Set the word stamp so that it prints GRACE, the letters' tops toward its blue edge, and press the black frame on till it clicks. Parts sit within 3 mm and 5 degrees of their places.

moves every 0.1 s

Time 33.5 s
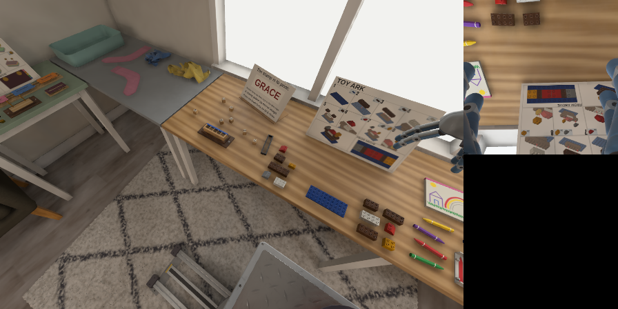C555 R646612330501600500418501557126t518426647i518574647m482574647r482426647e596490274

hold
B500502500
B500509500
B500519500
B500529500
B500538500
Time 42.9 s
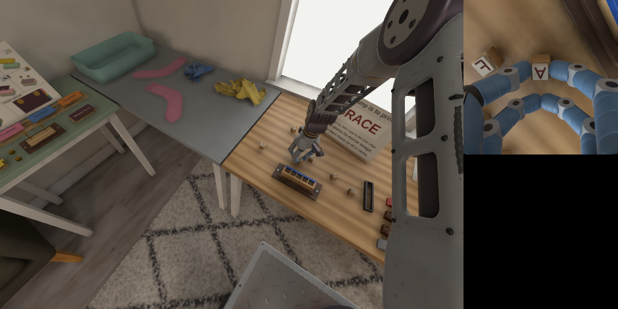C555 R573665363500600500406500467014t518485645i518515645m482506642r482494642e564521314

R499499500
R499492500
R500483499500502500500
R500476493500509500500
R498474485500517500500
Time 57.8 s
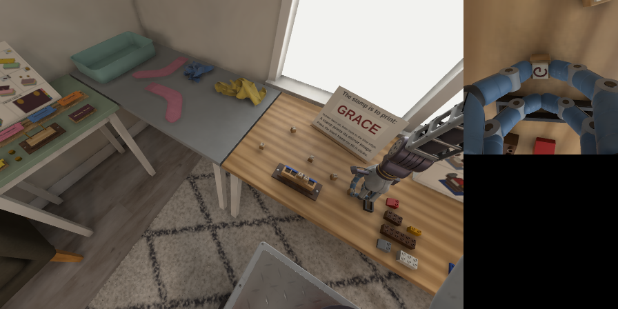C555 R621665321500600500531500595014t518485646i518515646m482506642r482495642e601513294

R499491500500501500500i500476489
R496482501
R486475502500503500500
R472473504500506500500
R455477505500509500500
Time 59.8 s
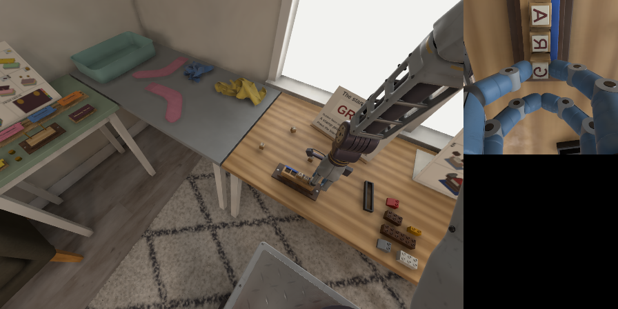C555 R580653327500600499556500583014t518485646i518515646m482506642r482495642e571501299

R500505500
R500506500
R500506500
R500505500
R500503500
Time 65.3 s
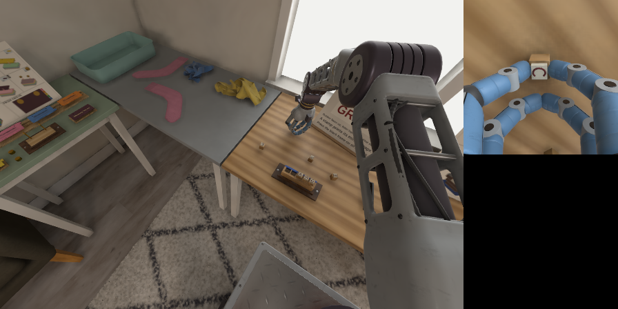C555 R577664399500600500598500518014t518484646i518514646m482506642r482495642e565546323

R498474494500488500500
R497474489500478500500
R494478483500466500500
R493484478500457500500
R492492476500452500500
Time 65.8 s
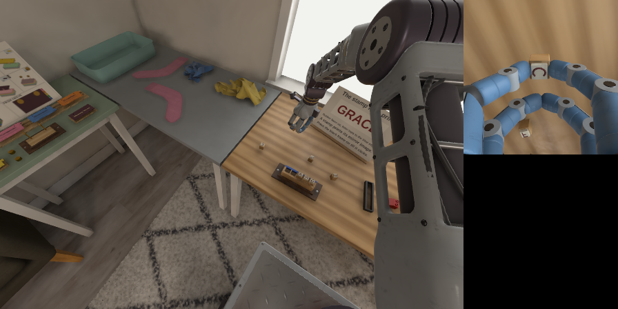C555 R575652392500600500581500559014t518484646i518514646m482506642r482495642e563531319

R492497476500451500500
R492500475499450500500
R492500475499450500500
R492500475500450500500
R491500476500451500500
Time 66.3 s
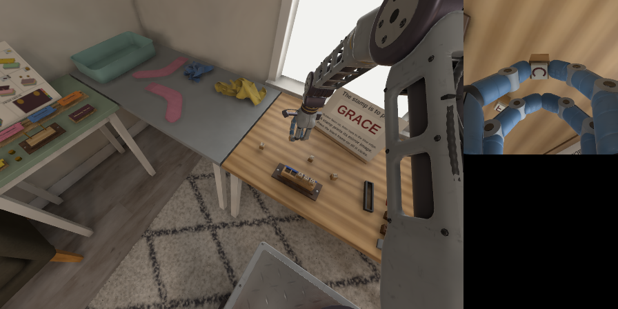C555 R571651378500600500497500600014t518484646i518514646m482506642r482495642e561521314

R491500475500451500500
R492500476500450500500
R493499475500450500500
R492500475499450500500
R492500475499450500500
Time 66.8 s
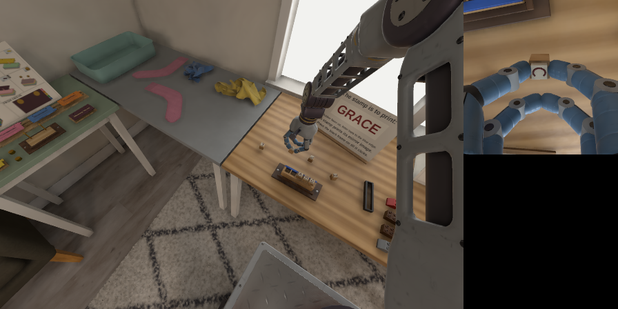C555 R566651366501600500421501561014t518484646i518514646m482506642r482495642e559513310

R492500476500450500500
R492500475500451501500
R492500475500451500500
R492500475500450500500
R492499476500450500500
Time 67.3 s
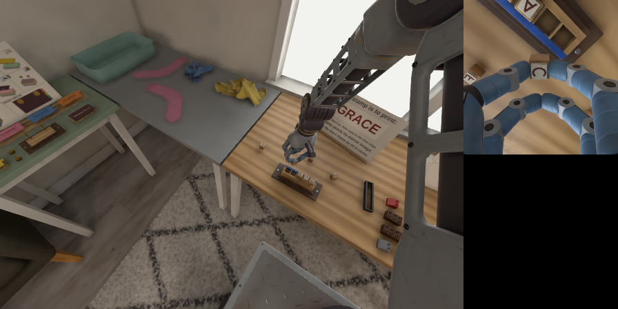C555 R562651353500600501403500478014t518484646i518514646m482506642r482495642e557507307

R493500477499453500500
R493500478499456500500
R494500482500463500500
R495501485500470500500
R496503490500479500500
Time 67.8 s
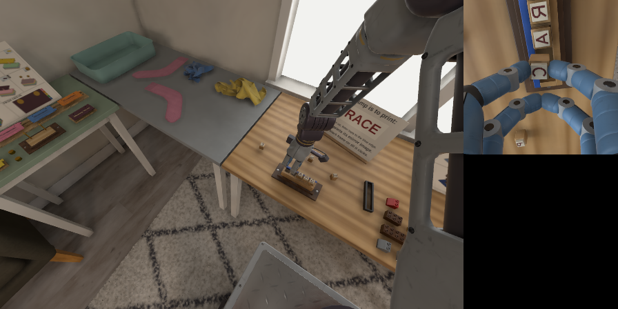C555 R559652343500600500437500422014t518484646i518514646m482506642r482495642e555503304

R498505494500488500500
R499504498500495500500
hold
hold
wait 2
R500502499
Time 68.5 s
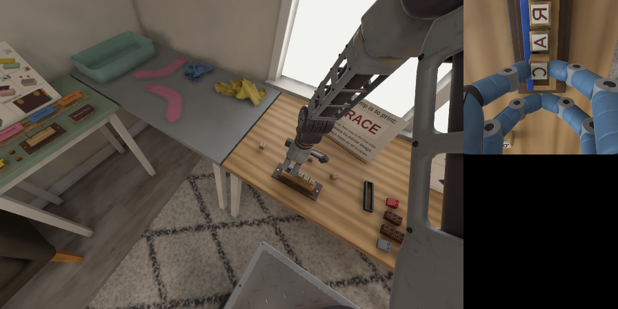C555 R558653342500600500443500418014t518484646i518514646m482506642r482495642e555504304

R499503499
R499505499
R500505499
R500506500
R500506500
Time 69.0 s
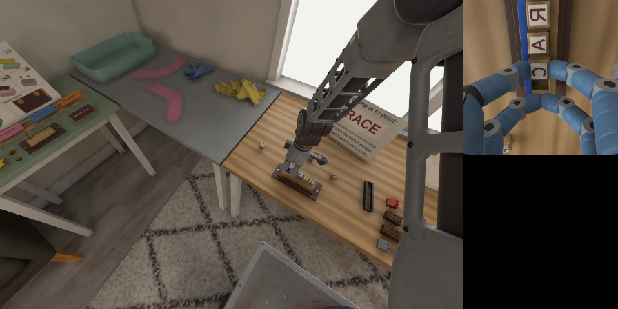C555 R558656342500600500443500418014t518484646i518514646m482506642r482495642e555505305

R500506500
hold
R500501500
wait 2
Rt500511496i500485494m500491496r500509496
R500501500t500503499i500496499m500498499r500502499
Rt500499500i500501500m500501500r500499500
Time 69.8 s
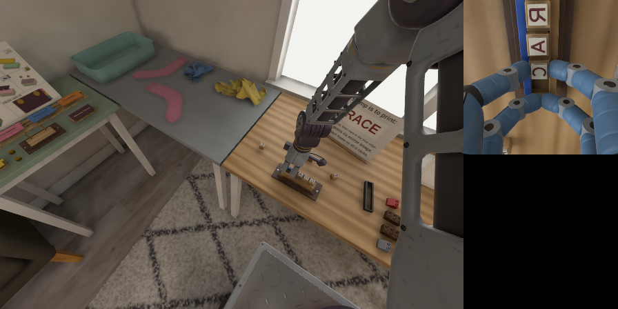C555 R558657342500600500443500418016t518484646i518515646m482507643r482494643e555507306

hold
Rt500499500m500501500r500499500
Rt500499500i500500499
Rt500496500i500503500m500503500r500497500
R500499500t500491500i500509500m500512502r500488502
R500495500t500488500i500512500m500517503r500482503
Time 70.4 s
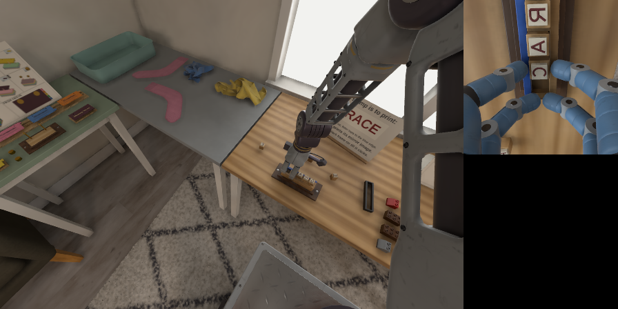C555 R558657342500600500443500418025t518478646i518519646m482511643r482490643e555507306

R500490500i500511500m500517503r500482503
R502486500500501500500t500496500m500512502r500487502
R507485501500504500500m500507501
R519489501500511500500r500496501
R532495502500519500500
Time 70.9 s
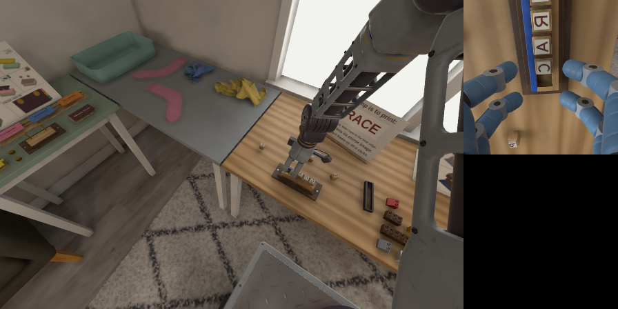C555 R561651342500600500438500422044t518470646i518530646m482529646r482471646e557502303

R544499502500527500500m500501500
R550500502500532500500
R554500503500534500500
R554501503500534500500
R552503503500532500500
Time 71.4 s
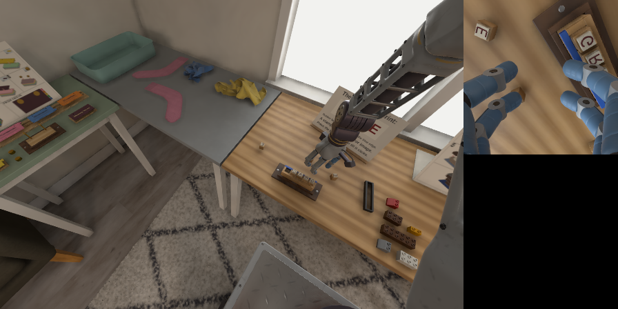C555 R587651343500600500406500466044t518470646i518530646m482529646r482471647e573504301

R549506502500530500500
R541511502500525499500
R531515502500519499500
R517517501500511499500
R508515500500505500500
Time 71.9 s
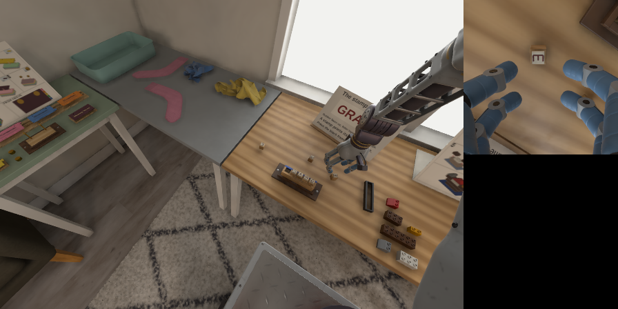C555 R605657344500600500400500505044t518470646i518530646m482529646r482470647e585511302

R501509500
hold
hold
hold
R499508499t500501500i500499500m500499500r500502500
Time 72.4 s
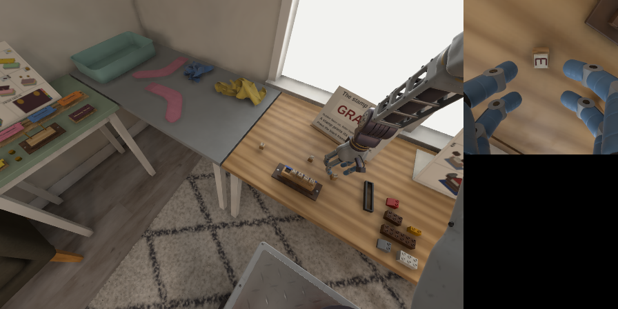C555 R606659344500600500400500506044t518470646i518530646m482529646r482470647e586513303

R499516499t500504500i500496500m500495500r500506500
R500516499t500508500i500492500m500492500r500509500
R500510500t500510500i500489500m500489500r500511500
R500505500t500511500i500489500m500488500r500512500
Rt500511500i500489500m500489500r500506500
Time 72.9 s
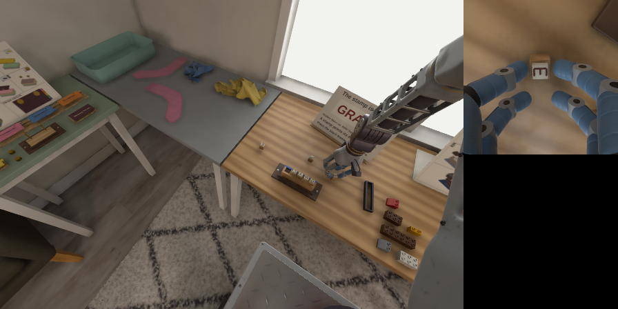C555 R605665344500600500400500506021t518482646i518519646m482517647r482483647e587518305

Rt500504500i500496500m500495500r500506500
Rt500499500i500499500m500499500r500502499
Rt500505497i500490496m500492496r500510496
Rt500513495i500481492m500483492r500518492
Rt500517493i500477489m500478489r500522489
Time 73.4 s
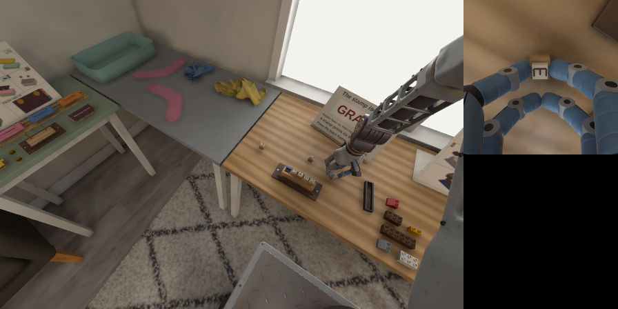C555 R605665344500600500400500506015t518485646i518516646m482506643r482494643e587518305

R500499500m500484492
R500491500t500517493i500477490m500485493r500516492
R498482500500499500500
R492471500500495500500
R484466501500490500500i500476489r500515492
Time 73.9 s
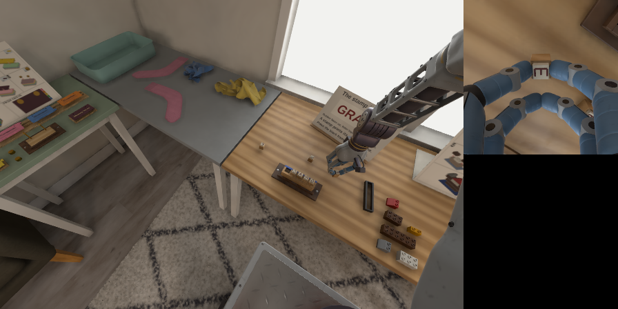C555 R603656344500600500400500501014t518486646i518516646m482506643r482495643e585512303

R469464501500483500500
R457468501500476500500
R446476501500470500500
R443485502500468500500
R440494502499466500500
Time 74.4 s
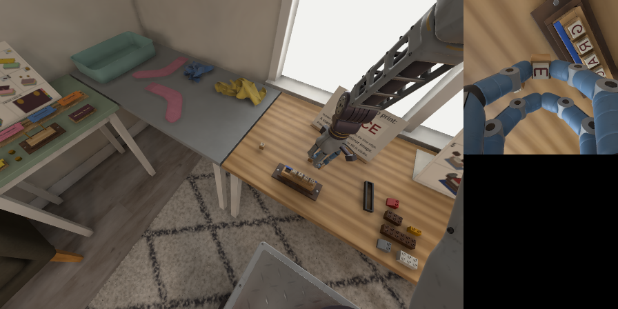C555 R579643345501600501410501456014t518486646i518516646m482506643r482495643e569499298

R440498502500466500500
R443501502500468501500
R449503502500471501500
R464514501500480501500
R480522500500489500500
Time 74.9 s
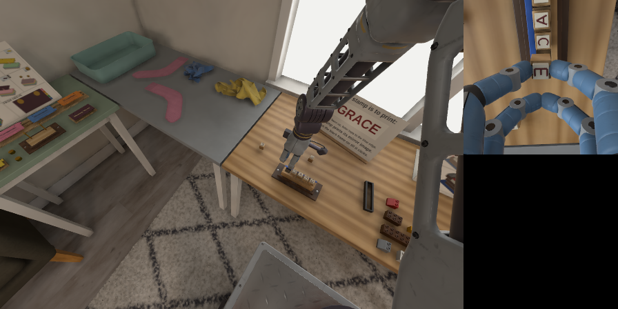C555 R555647346500600500441500419014t518486646i518516646m482506643r482495643e552499301

R493523500500496500500
R497517500
R500510500
hold
hold
hold
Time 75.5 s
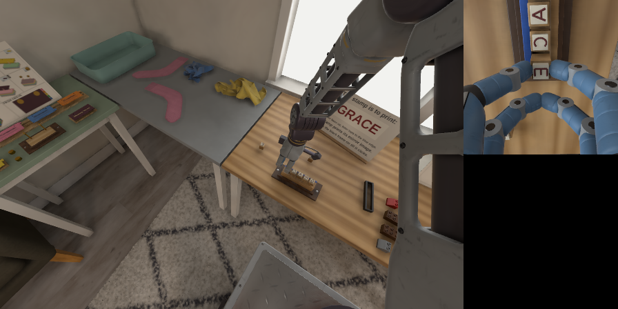C555 R553653346500600500443500418014t518486646i518516646m482506643r482495643e551505305

R500500500500499500500
R500501500
R500503500500499500500
R500505500
R500505500
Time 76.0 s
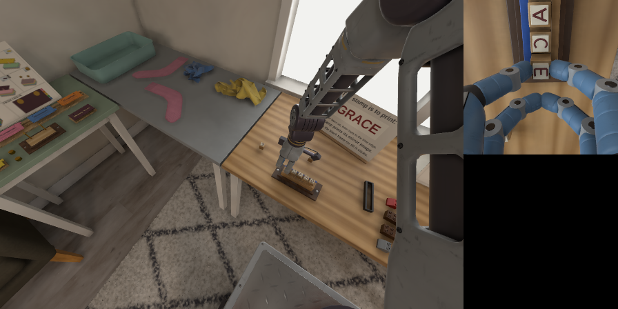C555 R553654346500600500444500417014t518486646i518516646m482506643r482495643e551506306

R500505500
R500505500
R500505500
R500503500
hold
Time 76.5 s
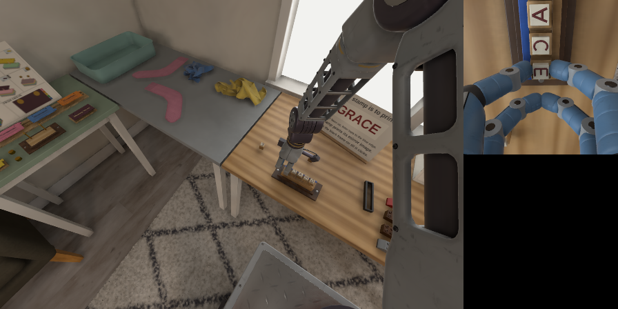C555 R553657346500600500444500417014t518486646i518516646m482506643r482495643e551507307

hold
Rt500511495i500483493m500489495r500511495
R500501500t500503499i500495499m500497499r500503499
Rt500499500i500501500m500501500r500499500
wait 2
Rt500499500i500501500m500501500r500499500
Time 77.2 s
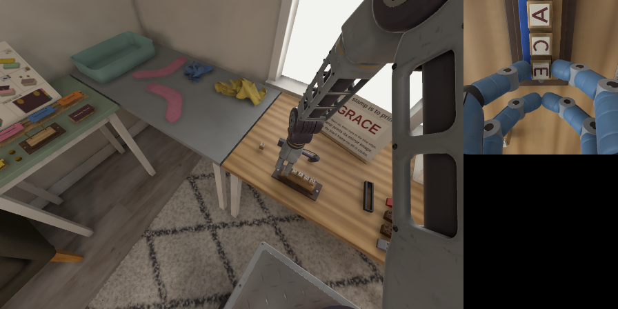C555 R553657346500600500444500417018t518484646i518518646m482508644r482493644e551508307

Rt500497500i500503500m500503500r500497500
Rt500492500i500507500m500511501r500489501
R500495500t500490500i500510500m500516502r500483502
R501490499t500488500i500512500m500518502r500481502
R504485498500501500500t500489500i500512500m500517502r500482502
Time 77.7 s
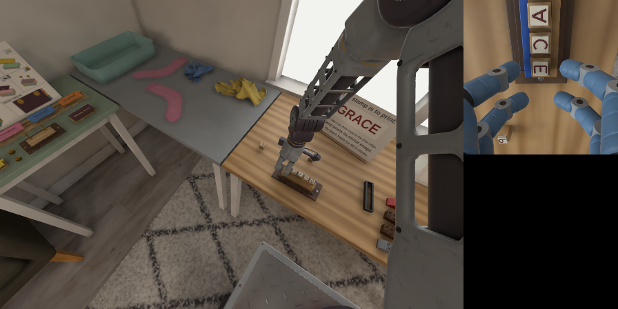C555 R554654345500600500444500417042t518471647i518529647m482524646r482476646e551506306

R509484497500504500500t500492500i500509500m500513501r500487501
R522489493500511500500i500505500
R536495488500519500500i500501500r500496500
R550499483500525500500
R557500480500529500500
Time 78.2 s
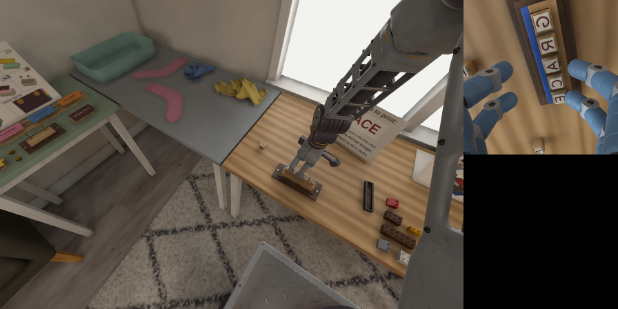C555 R570650340500600501422501437054t518465647i518535646m482534646r482466646e561501302

R561501479500531500500
R561500479499531500500
R561499479499530500500
R561500480500530500500
R561500479500531499500
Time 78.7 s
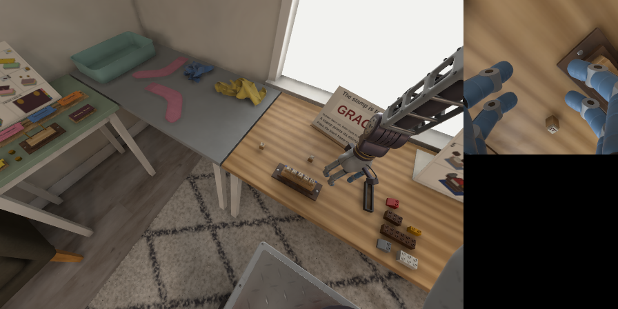C555 R602650329499600501401500487054t518465647i518535647m482534646r482466646e583501295

R561501479500531499500
R559503480500530499500
R556507482500528500500
R546514485499523500500
R534518488499517500500
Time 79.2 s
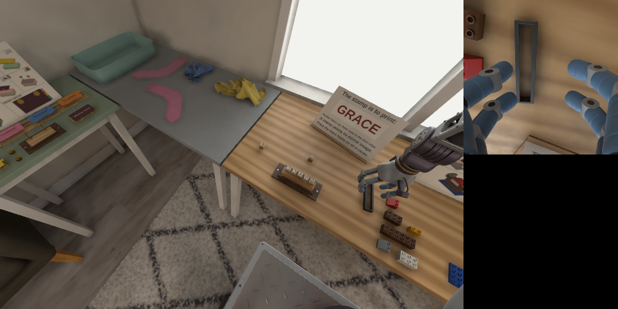C555 R629654319499600500406500535054t518465647i518535647m482534646r482466646e602505287

R519520493500510499500
R509518497
R502512499
hold
R500499500500500500500
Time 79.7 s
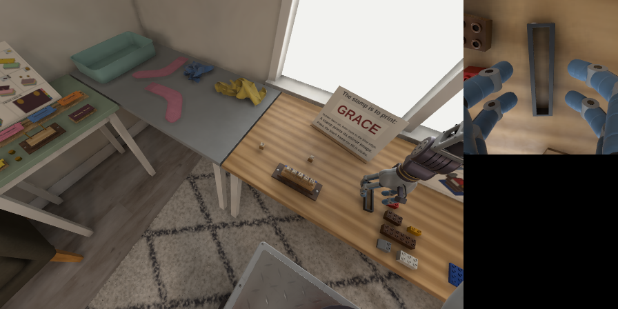C555 R633660318500600500408500540054t518465647i518535647m482534646r482466646e607511288

hold
hold
R499509500t500502500i500498500m500499500r500501500
R499517500t500505500i500495500m500495500r500505500
R499518500t500508500i500492500m500492500r500508500
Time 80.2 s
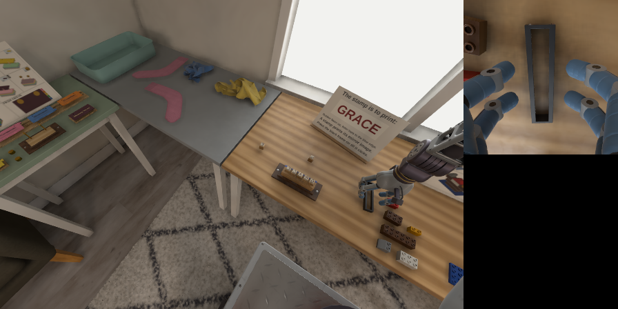C555 R632665317500600500408500540048t518468647i518532647m482532646r482468646e608514290

R499511499t500510500i500489500m500489500r500511500
R500506500t500511500i500488500m500488500r500512500
Rt500512500i500488500m500488500r500512500
Rt500504499i500494499m500494499r500506499
Rt500515494i500477491m500478491r500522491
